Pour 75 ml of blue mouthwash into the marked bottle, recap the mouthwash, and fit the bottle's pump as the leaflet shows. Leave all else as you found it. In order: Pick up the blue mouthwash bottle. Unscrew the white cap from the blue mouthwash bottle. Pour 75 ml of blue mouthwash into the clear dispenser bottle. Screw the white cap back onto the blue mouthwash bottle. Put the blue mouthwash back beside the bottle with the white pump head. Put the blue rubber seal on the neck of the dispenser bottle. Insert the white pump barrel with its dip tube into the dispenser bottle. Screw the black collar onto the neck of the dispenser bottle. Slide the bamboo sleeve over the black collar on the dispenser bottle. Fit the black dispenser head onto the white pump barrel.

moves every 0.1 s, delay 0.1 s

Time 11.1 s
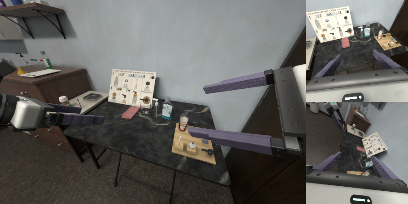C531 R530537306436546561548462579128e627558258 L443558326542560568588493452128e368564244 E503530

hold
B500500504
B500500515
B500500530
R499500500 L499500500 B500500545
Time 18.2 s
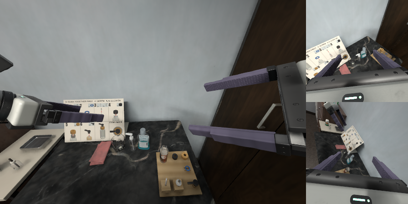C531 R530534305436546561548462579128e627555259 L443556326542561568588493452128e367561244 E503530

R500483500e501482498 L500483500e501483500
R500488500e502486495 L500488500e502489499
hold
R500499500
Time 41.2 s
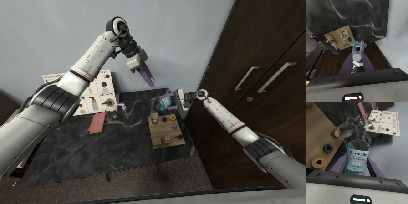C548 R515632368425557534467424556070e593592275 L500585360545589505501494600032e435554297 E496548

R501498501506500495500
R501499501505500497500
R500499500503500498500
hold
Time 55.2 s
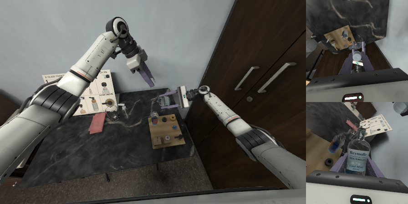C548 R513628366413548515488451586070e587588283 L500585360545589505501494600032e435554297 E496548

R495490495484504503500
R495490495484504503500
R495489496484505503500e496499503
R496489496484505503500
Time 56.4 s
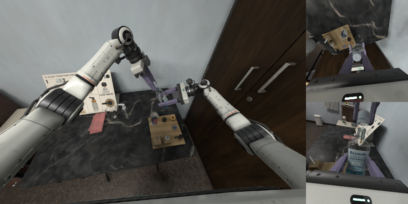C548 R510620362411545505502493600070e586586285 L503591360545589505501494600032e436557297 E496548

hold
hold
hold
L502502500
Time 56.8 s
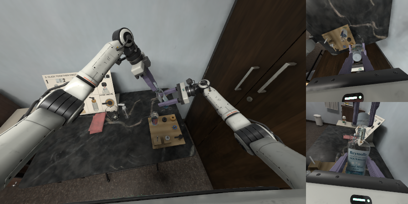C548 R510620362411545505502493600070e586586285 L503592360545589505501494600032e436558297 E496548

L503505501
L504508501
L504508500
L504508500
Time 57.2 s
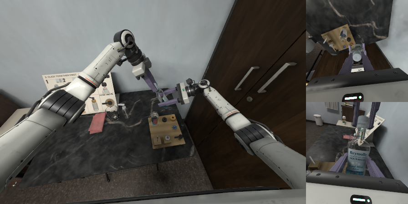C548 R510620362411545505502493600070e586586285 L504594361545589505501494600032e437558297 E496548

L504507500
L504506500
L502505500
L501503500
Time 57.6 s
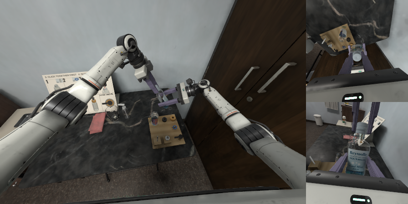C548 R510620362411545505502493600070e586586285 L506597361545589505501494600032e438559296 E496548

hold
hold
L500501500510519501500
L500501500519539502500
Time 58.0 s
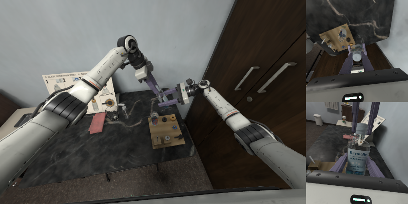C548 R510620362411545505502493600070e586586285 L506597361545589505501494600032e438560296 E496548

L500501500523546503500
L501502500523546503500e500499500
L501502500523546503500
L501502500524547503500
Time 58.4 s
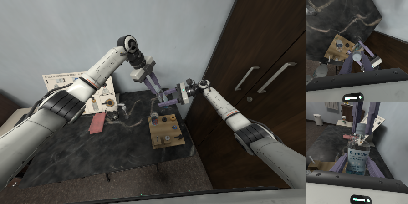C548 R510620362411545505502493600070e586586285 L506597361545589505558466574032e437558296 E496548

L500502500524547502500
L500501499523547502500
L501501500523547503500
L501502500524547503500
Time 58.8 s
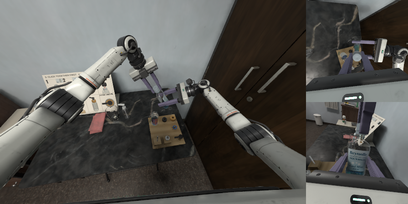C548 R510620362411545505502493600070e586586285 L506597361545589505589455505032e436557297 E496548

L501502499524546502500
R499499500 L500502499523546502500
L500502500523547503500e501500500
L501502500523547503500
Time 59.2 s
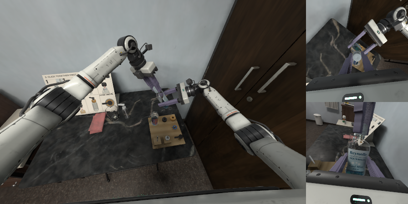C548 R510620362411545505502493600070e586586285 L506597361545589505568469434032e435555297 E496548

L501502499523547502500
L500501499523547502500
L500502499524547503500
L501502500523547503500
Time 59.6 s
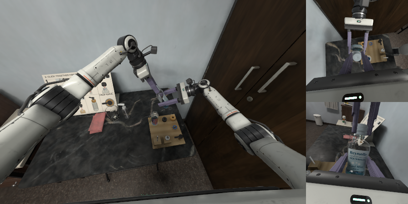C548 R510620362411545505502493600070e586585285 L506597361545589505508502400032e434554297 E496548

L501502500523547503500
L500502500521544502510
L500501499513527502500
L500501499503507501500
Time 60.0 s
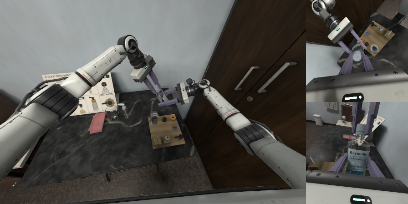C548 R510620362411545505503494600070e586585285 L506597361545589505444532423032e434553297 E496548

L500499500491483499500
L500499500482464498500
L500500500478456498500e502505498
L500500500477454497500
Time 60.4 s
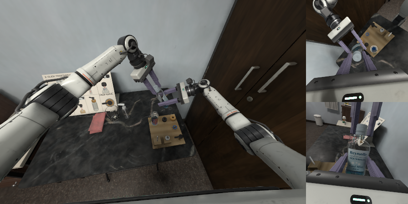C548 R509619362411545505502493600070e586585286 L506597361545589505461524411042e434553298 E496548

L500500500477454497500
L500500500477454498500
L500500500477454498500
L500500500477454497500
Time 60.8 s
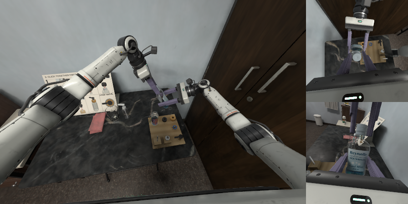C548 R510619362411545505502493600070e586586286 L506598361545589505528491405042e435555297 E496548

L500500500477454497500
L500500500476454497500
L500500500476454498500e505505498
L500500500477454498500
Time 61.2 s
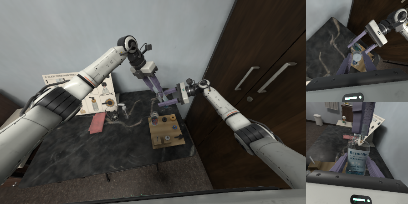C548 R510620362411545505502493600070e586586286 L506598361545589505580462453042e435556297 E496548

L500500500477454498500
L500500500477454498500
L500500500477454497500
L500500500477454497500
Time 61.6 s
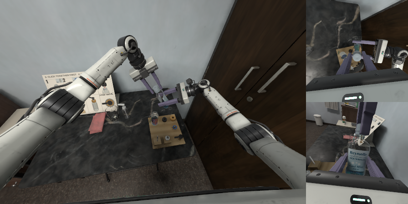C548 R510620362411545505502493600070e586586286 L506598361545589505585456529042e437557297 E496548

L500500500477454498500
L501499500477454498500
L500500500477454498500
L500500500478457498500
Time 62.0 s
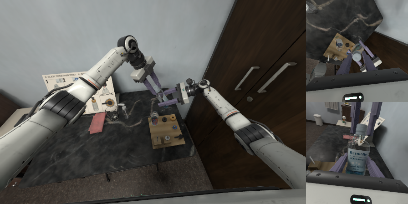C548 R510620362411545505502493600070e586586285 L506598361545589505541474588042e437559296 E496548

L500500500486473498500e505504499
hold
hold
L500500500500500500483
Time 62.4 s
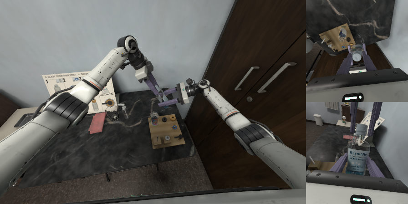C548 R510620362411545505502493600070e586586286 L506598361545589505501494600042e439560296 E496548

hold
hold
hold
hold
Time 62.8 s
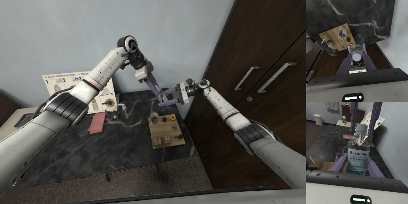C548 R510620362411545505502493600070e586586286 L506598361545589505501494600034e439560296 E496548

hold
L500500500502503501500
L500500500510519501500
L500500500518536502504
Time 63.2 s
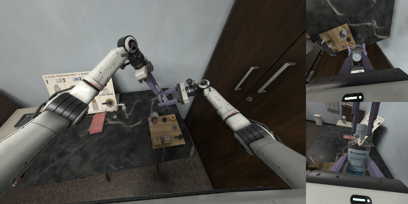C548 R510620362411544505502493600070e586586285 L506598361545589505506491599032e439560296 E496548

L500500500521543502500
L500500500521541502500
L500500500513525501500
L500500500505509501500
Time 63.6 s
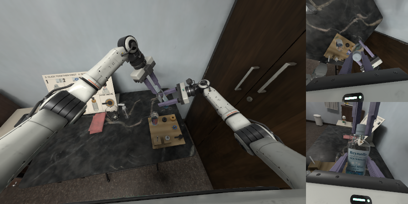C548 R510620362411545505502493600070e586586285 L506598361545589505556468576032e437558296 E496548

hold
L500500500500500500500
hold
hold
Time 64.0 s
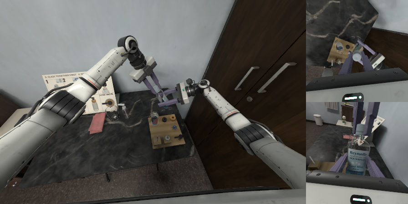C548 R510620362411545505502493600070e586586285 L506598361545589505562465570032e437558296 E496548

L500500500509518501500
L500500500518537502500
L500500500522544502500
L500500500522544502500
